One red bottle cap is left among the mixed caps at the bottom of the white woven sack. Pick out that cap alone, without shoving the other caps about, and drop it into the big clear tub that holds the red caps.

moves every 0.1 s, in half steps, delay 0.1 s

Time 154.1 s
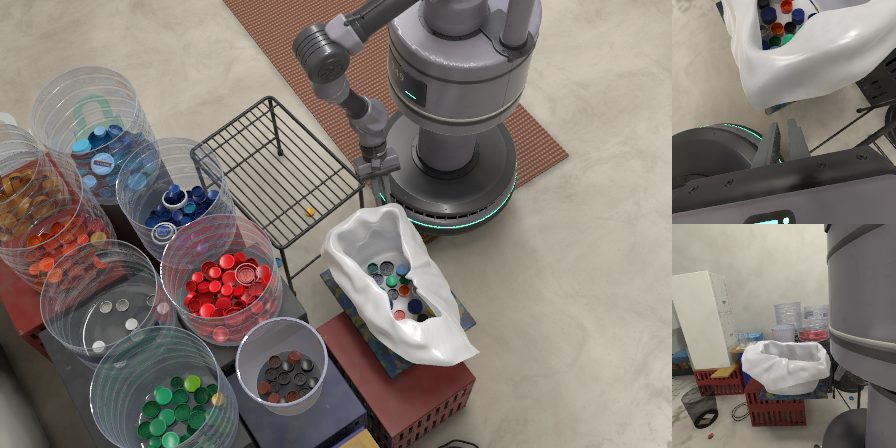C562 R511964509514590459405500468014e478827525

R519550488494500500500
R511530491
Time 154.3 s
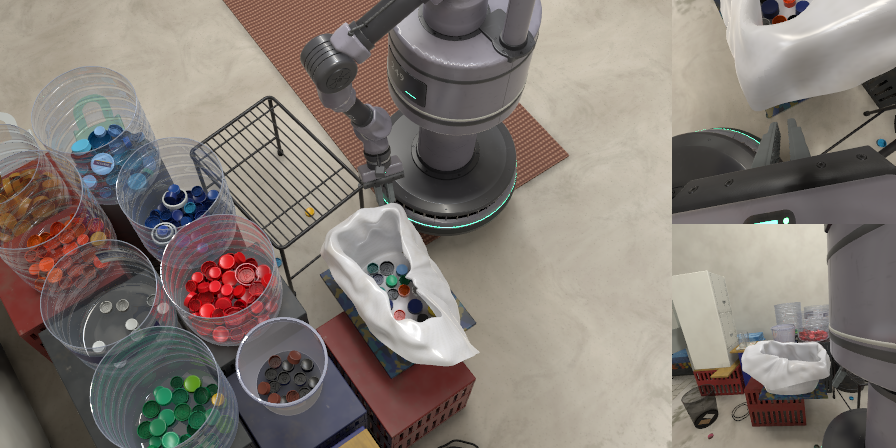C562 R513970508514589457405500468014e481833525

R504514494498500500500
hold
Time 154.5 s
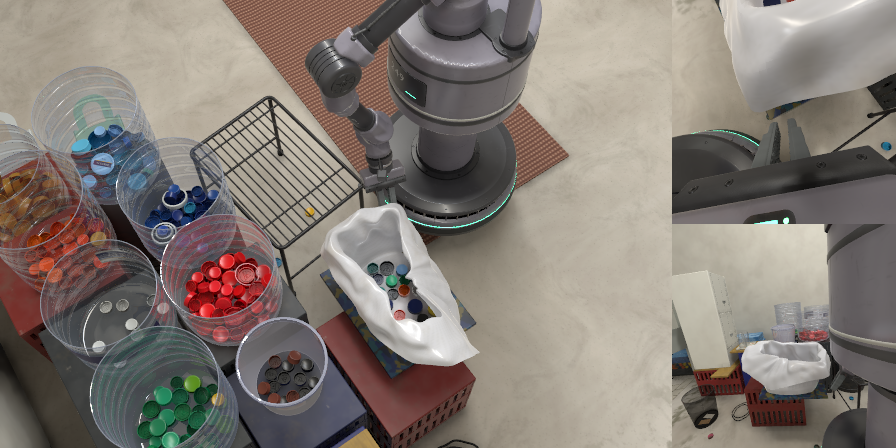C562 R514972507515589457405500468014e482835525

hold
R510508481
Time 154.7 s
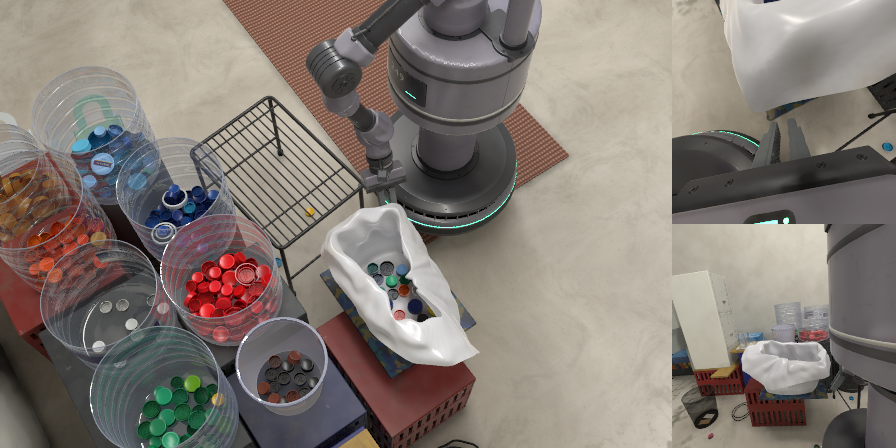C562 R514972507515589456405500468014e482835525

R521518462498500500500
R526522458496500498500
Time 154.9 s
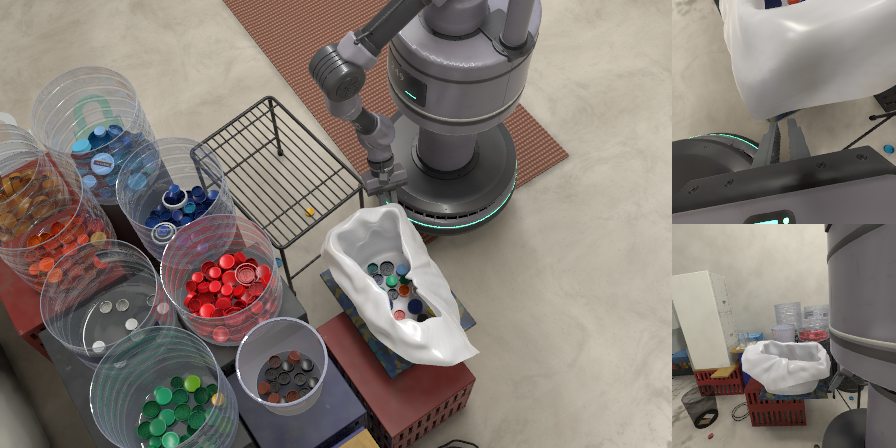C562 R516974503515589456405500468014e486837520

R519522463
R512520479
